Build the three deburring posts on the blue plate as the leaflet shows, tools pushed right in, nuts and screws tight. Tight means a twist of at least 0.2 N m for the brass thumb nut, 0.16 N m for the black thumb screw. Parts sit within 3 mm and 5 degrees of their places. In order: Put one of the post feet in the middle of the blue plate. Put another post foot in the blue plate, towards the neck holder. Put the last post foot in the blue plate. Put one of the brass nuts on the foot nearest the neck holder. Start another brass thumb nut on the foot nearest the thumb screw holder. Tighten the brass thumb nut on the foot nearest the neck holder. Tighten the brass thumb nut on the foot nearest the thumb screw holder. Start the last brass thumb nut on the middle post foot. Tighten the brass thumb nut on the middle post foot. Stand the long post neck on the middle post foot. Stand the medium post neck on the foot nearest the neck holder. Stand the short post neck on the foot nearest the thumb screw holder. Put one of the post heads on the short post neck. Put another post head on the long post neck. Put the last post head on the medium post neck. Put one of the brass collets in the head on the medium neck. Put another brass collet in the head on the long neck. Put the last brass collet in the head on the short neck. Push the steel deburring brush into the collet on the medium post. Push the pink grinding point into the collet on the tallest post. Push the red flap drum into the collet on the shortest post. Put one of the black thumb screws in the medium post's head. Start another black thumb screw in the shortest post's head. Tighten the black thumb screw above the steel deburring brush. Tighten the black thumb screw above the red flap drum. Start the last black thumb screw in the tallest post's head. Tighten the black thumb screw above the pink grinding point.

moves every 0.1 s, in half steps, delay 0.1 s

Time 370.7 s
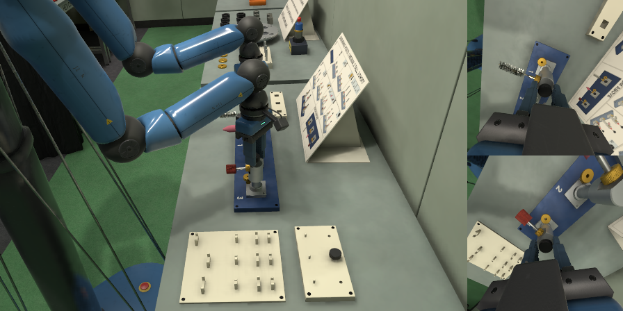C534 R503642458500600500560500580031e435597419 L504636523500600500599500517031e426591515

hold
hold
R498500500500508500500 L500500500500508500500
R498500500500550500500 L500500500500546500500
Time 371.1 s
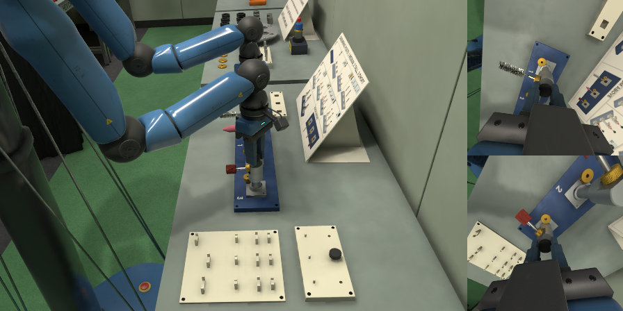C534 R503642458500600500562500578025e435597419 L504636523500600500599500515024e426591515

R500500500500594500500 L498500500500588500500
R500500500500612500500 L498500500500606500500
R500500500500616500500 L500500500500608500500
R500500500500618500500 L500500500500608500500
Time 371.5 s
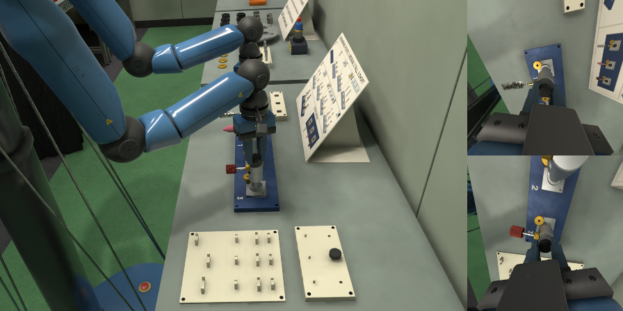C534 R503642458500600500599500511025e435597418 L504636523500600500583500445024e426591515

R500500500500618500500 L500500500500610500500
R500500500500618500500 L500500500500610500500
R500500500500618500500 L500500500500610500500
R500500500500616500500 L500500500500608500500
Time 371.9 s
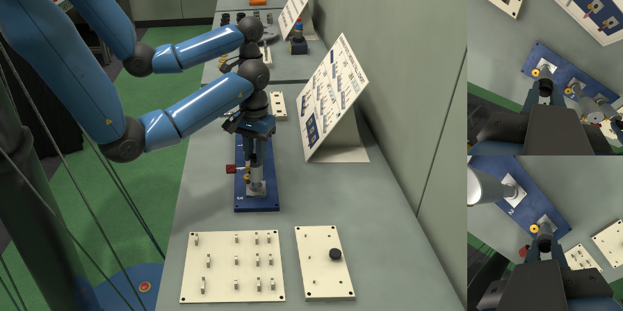C534 R503642458500600501571501429025e435597418 L504636523500600500515500401024e426591515

R500500498498618500500 L500500498500610500500
R500500498498618500500 L498500498500610500500
R498500498500618500500 L498500500500610500500
R498500498500618500500 L498500500498608500500
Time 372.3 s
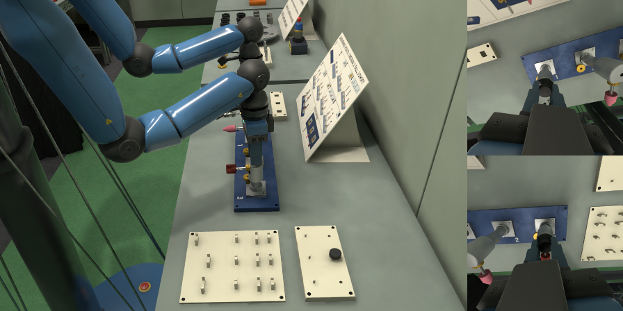C534 R503642458500600501489501401025e435597418 L504636523500600500436500423024e426591514

R498500498498618502500 L500500500500608500500
R498500500498616502500 L500500498500610500500
R498500498498616500500 L498500498500610500500
R498500498500618500500 L498500500500608500500
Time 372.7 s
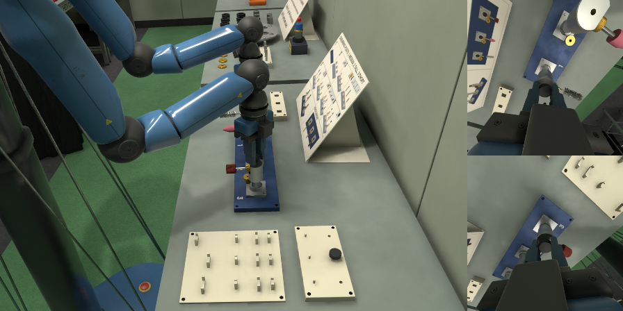C534 R503642458501600500416500446025e435597418 L504636523500600500400500495024e426591515

R498500498500618502500 L498500500500610500500
R498500498500618502500 L498500500500610500500
R498500498500618502500 L498500500500610500500
R498500500500616502500 L500500500500608502500
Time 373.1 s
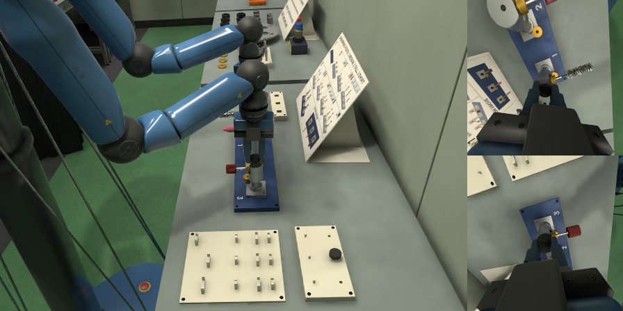C534 R503642458501600501406500533025e435597418 L504636523501600500429501571024e426592515

R498500500498608502500 L500500500500602502500
R498500500498568502500 L498500500500564500500
R498500500500524502500
hold
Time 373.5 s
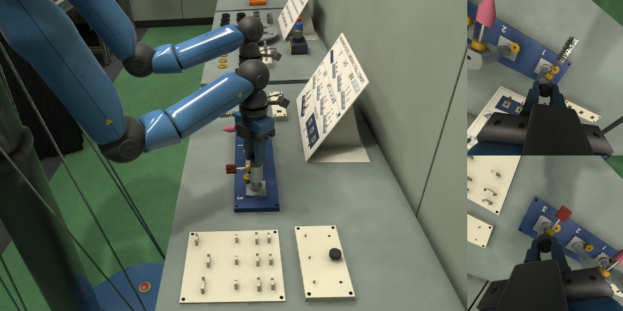C534 R503642458500600500435500576025e435597418 L504636523500600500471500596024e426591515

hold
R498500500500500500510 L498500500500500500510
R498500500500500500507 L498500500500500500507
hold
hold
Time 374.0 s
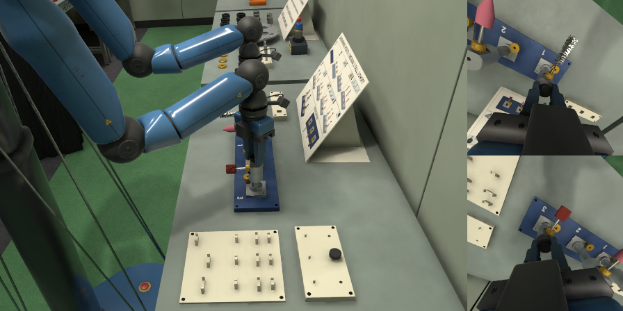C534 R503642458501600500435501576025e435597418 L504636523501600500471501596035e426592515

hold
hold
R500500500500474500500 L502498498500476502500
R500500500500426500500 L500500498500432502500
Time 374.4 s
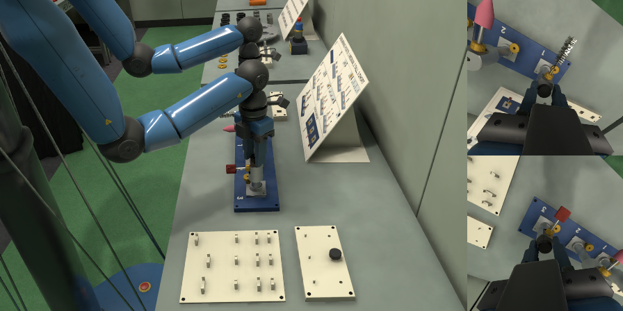C534 R503642458500600500433500574032e435597418 L504636523500600500468500595031e426591515

R500498500500394500500 L500500500500400500500
R500498500500384500500 L500500500500392500500
R500500500500382500500 L500498500500392500500
R500500500500382500500 L498498500500390500500
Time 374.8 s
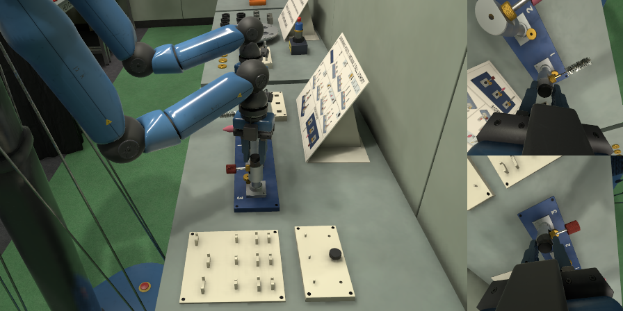C534 R503642458500600500400500493032e435597418 L504636523500600500408500540031e426591515

R500498500500382500500 L498500500500390500500
R500498500500382500500 L500500500500390502500
R500500500500384500500 L500500500500392502500
R500500500500384500500 L500500500500392500500
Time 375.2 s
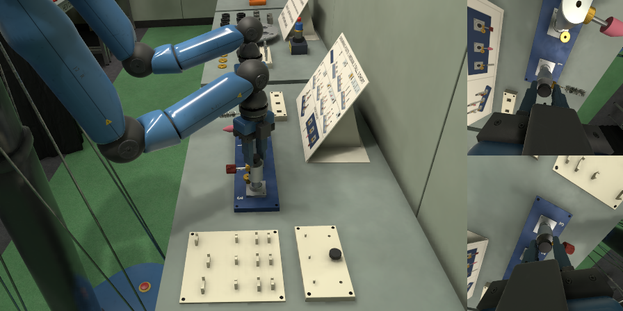C534 R503642458500600500434500425032e435597418 L504636523500600500405500468031e426591515

R500500500500382500500 L500500500500390500500
R498500500500382500500 L500498500500390500500
R498500500500384500500 L500498500500392500500
R500500500500382500500 L498500500500392500500
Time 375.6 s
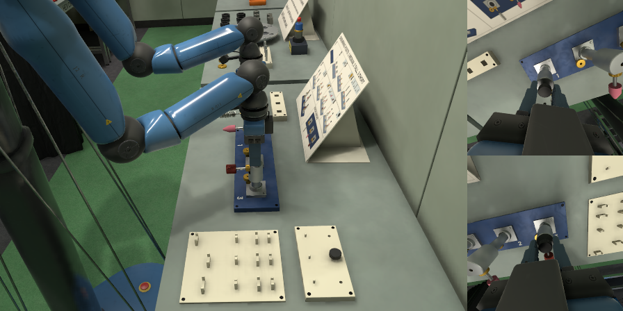C534 R503642458500600500518500402032e435597418 L504636523500600500460500409031e426591515

R500498498500382500500 L500500500500390500500
R500498500500384500500 L500500500500390500500
R500500500500384500500 L500498500500390500500
R500500500500382498500 L500500500500390500500
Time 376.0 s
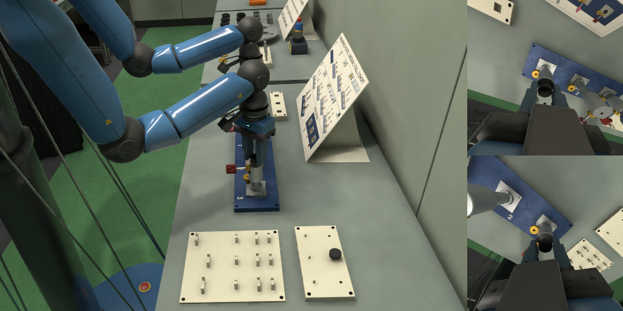C534 R503642458499600501588501452032e435597418 L504636523500600500541500409031e426591514

R500500500500382498500 L500500500498392500500
R498500500500382500500 L500498498498392500500
R498498500500382500500 L500498500500390500500
R500498500500382500500 L500500500500390500500
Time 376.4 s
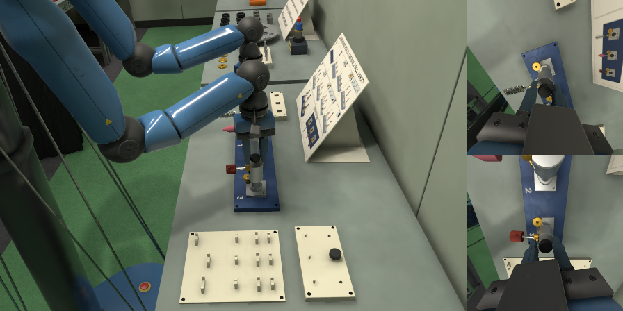C534 R503642458500600500592500539032e435597418 L504636523500600500595500469031e426591515

R500500500500410500500 L498500500500416500500
R500500500500458498500 L498500500500460500500
hold
R500500500500500500500
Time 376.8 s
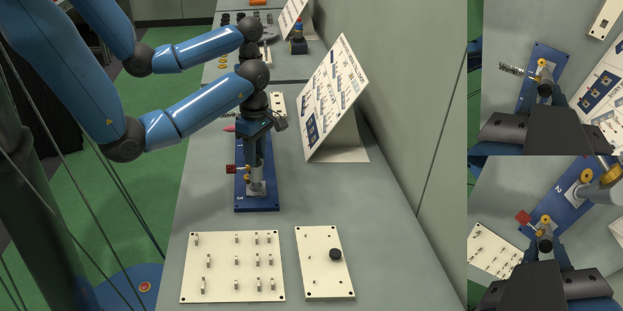C534 R503642458500600500560500580032e435597418 L504636523500600500598500518031e426591515

hold
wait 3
L500500500
hold
hold
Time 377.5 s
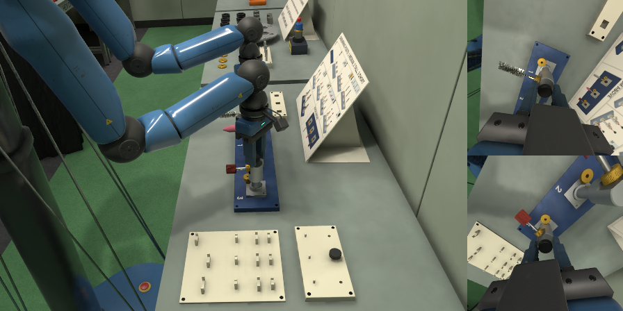C534 R503642458500600500560500580032e435597418 L504637523500600500599500517031e426591515

R498498498500500500469 L502500500500500500469
hold
R500500500
hold
hold
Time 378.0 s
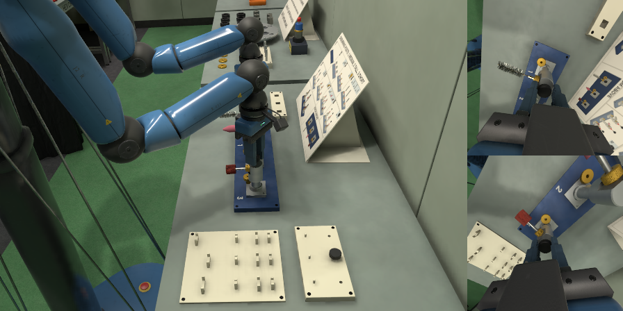C534 R503642458500600500560500580025e435597418 L505637523500600500599500517025e426591515

hold
R500500500500508500500 L498500500500508500500
R500500500500550500500 L498500500500546500500
R500500500500594500500 L500500500500586500500
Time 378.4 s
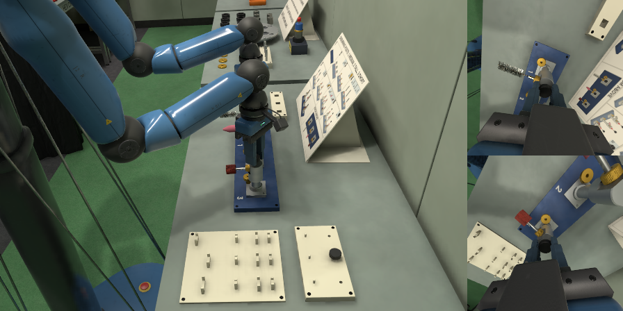C534 R503642458500600500566500575024e435597418 L504637523501600500600499510025e426591515

R500500500500612500500 L500500500500604502500
R500500500500616500500 L500500500500610500500
R500500500500618500500 L500500500500610500500
R500500500500618500500 L500500500500610500500
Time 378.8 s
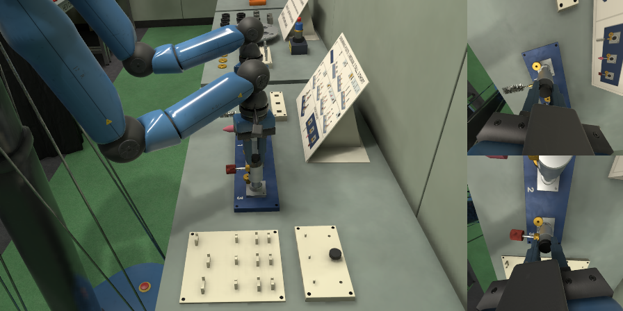C534 R503642458500600500600500500024e435597418 L504637523500600500577499436025e426591515

R500500498500618500500 L500500500500610500500
R500500498498618500500 L500500500502610500500
R500500498498618500500 L500500500502608500500
R500500500498618500500 L500500500500608500500
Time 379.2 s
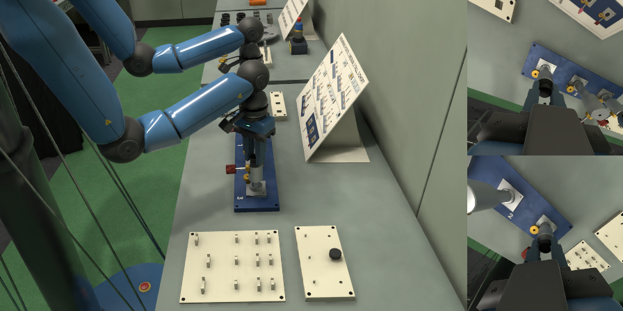C534 R503642458500600500553500415024e435597418 L504637523500600500494500400025e426591515

R500500498500618500500 L500500500500610500500
R500500498500616500500 L500500500500610498500
R500500498500616502500 L500500500500610498500
R498500500498618502500 L500500500500610498500
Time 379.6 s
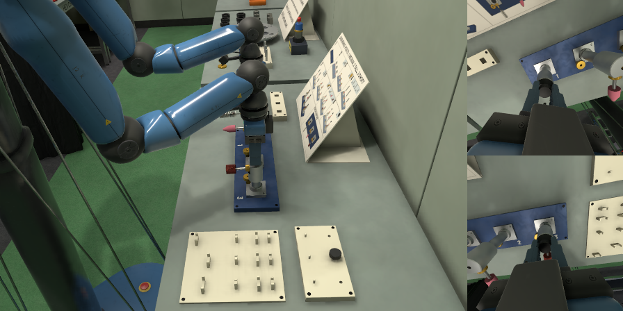C534 R503642458500600501478501402024e435597418 L504637523500600500429500430025e426591515

R498500500498618502500 L500500500500608500500
R498500498498618500500 L500500500500610500500
R498500498500618500500 L500500500500610498500
R498500498500618502500 L500500498500610498500
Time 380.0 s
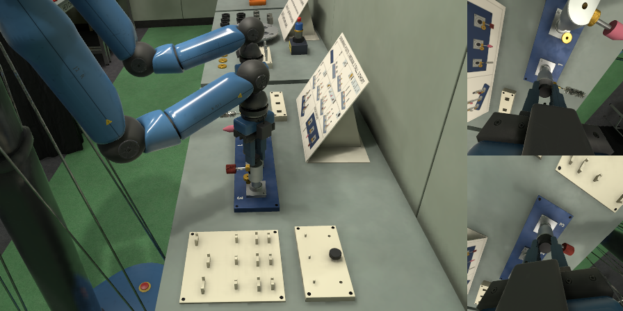C534 R503642458501600500410501456024e435597418 L504637523499600500400499506025e426591515

R498500500500618502500 L500500498500610498500
R498500500500618502500 L500500500500610498500
R498500500500616502500 L500500500500608500500
R498500500500608502500 L500500500500602500500
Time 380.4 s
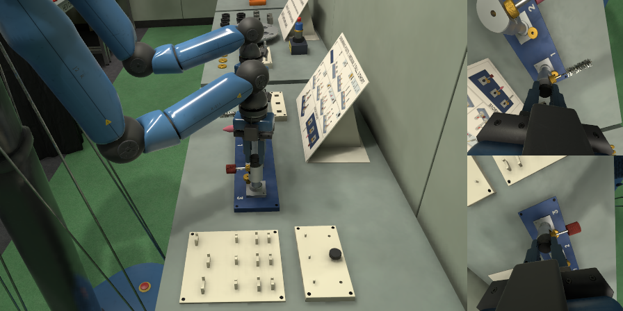C534 R503642458501600500410501543024e435597418 L504637523500600500437500578025e426591514

R498500500500568502500 L500500500498564500500
R498500500500524502500
hold
L500500498500500500500
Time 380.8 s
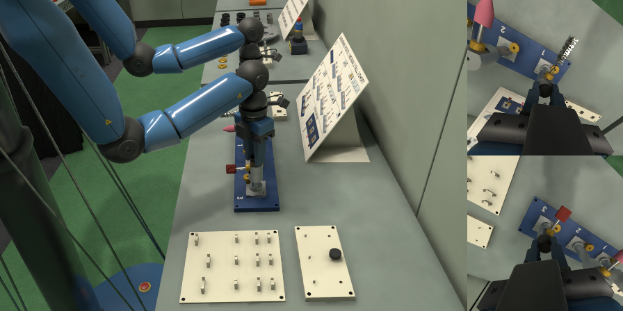C534 R503643458500600500435500576024e435597418 L505637523500600500471500596025e426591515

R498500500500500502510 L500500498500500500510
R498500500500500502507 L500500500500500498507
hold
hold
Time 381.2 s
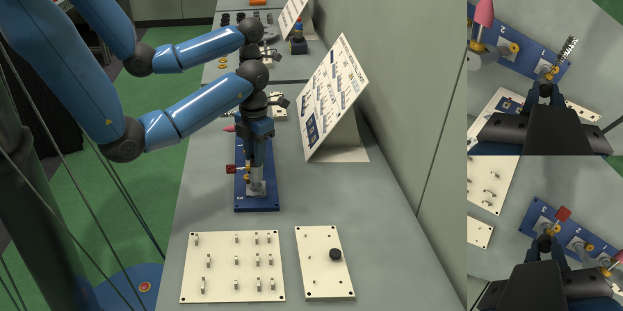C534 R503643458500600500435500576024e435597418 L505637523500600500471500596031e426591514

L498498500
hold
R502498500500492500500 L500498500500492500500
R502500500500452500500 L500500500500454500500
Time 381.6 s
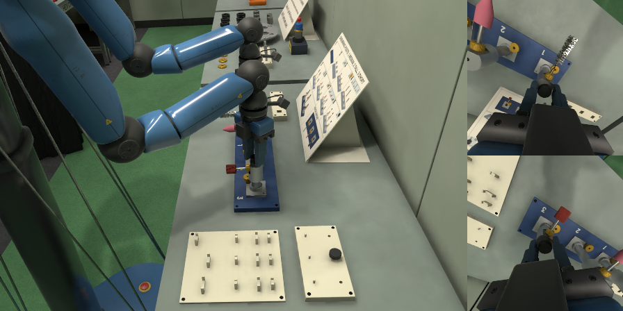C534 R503643458500600500434500575031e435597418 L504637523500600500470500595032e426591515

R500500500500408500500 L500500500500414500500
R500500500502388500500 L500500498500396500500
R500498500502384500500 L500498498498392500500
R498498500500384500500 L500498500498392500500
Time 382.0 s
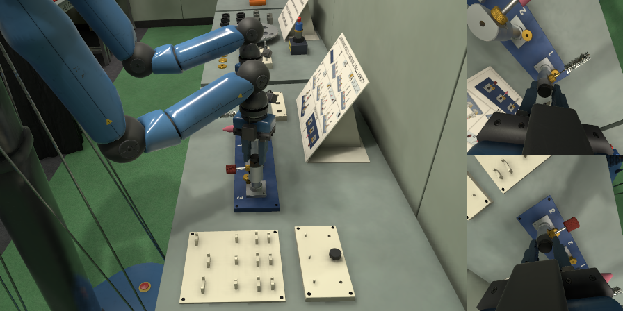C534 R503643458500600500401500516031e435597418 L504637523500600500419500558032e426591515

R498500500500384500500 L500500502500392502500
R500500500500384500500 L500500500500390502500
R500500500500384500500 L500500500500390500500
R500500500500384500500 L498500500500392500500
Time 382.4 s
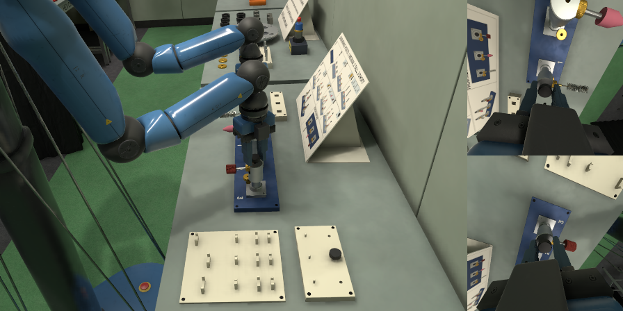C534 R503643458500600500425500434031e435597418 L505637523500600500402500479032e426591515

R500500500500384500500 L498500500500392500500
R500498500500384500500 L500498500500392500500
R500498500500384500500 L500498500500392500500
R500500500500384500500 L500500498500392500500
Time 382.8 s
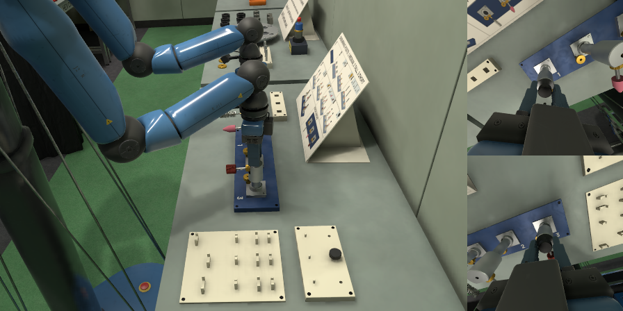C534 R503643458500600500504500400031e435597419 L504637523500600500449500414032e426591515

R500500500500384500500 L500500498500392500500
R498500498500384500500 L500500500500392500500
R498500498500384500500 L500500500498392500500
R500500500500384500500 L498498500498390500500
